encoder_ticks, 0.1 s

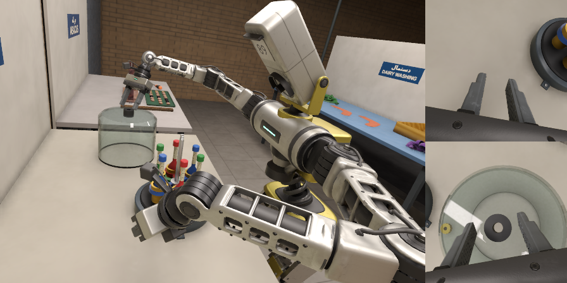R joints 119 72 -112 71 -61 78 -47, 507 -455 235, 36 36 -86, 70 -71 0, 60. L joints 96 68 -96 109 -72 51 -25, 475 202 172, 32 -56 -77, -87 -50 0, 30. Torso joints 331. Base. Camera 525 645 571, -32 -86 -39, -95 28 16
3402,2868,775,2860,1349,2931,1508,60,3144,2826,951,3294,1226,2633,1764,30,331,0,0,2048

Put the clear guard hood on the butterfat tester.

3379,2877,772,2875,1348,2902,1503,60,3144,2826,951,3294,1226,2633,1764,30,331,0,0,2048
